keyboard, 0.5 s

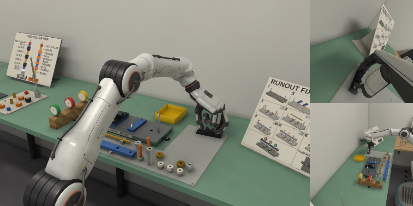R 239 636 1117, 0 100 0, 92 0 -38, 47, tips 22 32 176, 33 101 178, 9 100 178, -14 57 94, -30 55 84. Base. Camera 651, 0 42 91, 100 0 0

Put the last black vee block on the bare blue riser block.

> x11 thumb 0 4 0 index 0 -8 0 middle 0 -6 0
